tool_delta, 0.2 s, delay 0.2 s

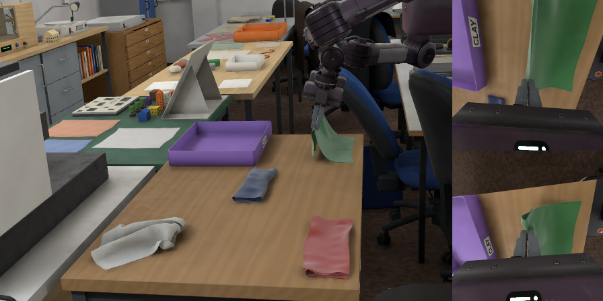R 270 516 2083, -24 97 4, 95 24 -22, 3. L 233 515 1909, -24 97 6, 95 24 -21, 2. Base. Camera 618, -2 29 96, 100 7 0

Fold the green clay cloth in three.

R500500500500500500503 L500500500500500500501 B500500500
